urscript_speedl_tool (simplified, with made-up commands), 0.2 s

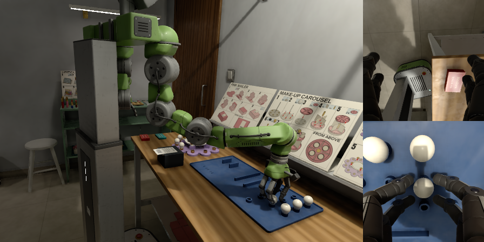R 378 492 781, 0 100 0, -90 0 -44, 28, tips 18 -22 147, 18 22 147, -18 22 147, -18 -22 146. L -395 388 1612, 0 100 0, 94 0 34, 126, tips 18 74 147, 18 -74 147, -18 -74 147, -18 74 147. Base. Camera 539, 1 25 97, 100 -4 0

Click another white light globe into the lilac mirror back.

right: speedl(in_tool([0.000, 0.000, 0.000, 0.00, 0.00, 0.00]), a=5)
right: rq_move(211)
right: set_thumb([0.000, 0.020, 0.000])
right: set_index([0.000, -0.019, 0.000])
right: set_middle([0.000, -0.021, -0.001])
right: set_ring([0.000, 0.017, 0.000])
left: speedl(in_tool([0.000, 0.000, 0.000, 0.00, 0.00, 0.00]), a=5)
left: rq_move(0)
left: set_thumb([0.000, 0.000, 0.000])
left: set_index([0.000, 0.000, 0.000])
left: set_middle([0.000, 0.000, 0.000])
left: set_ring([0.000, 0.000, 0.000])
set_base([0.000, 0.000, 0.00])
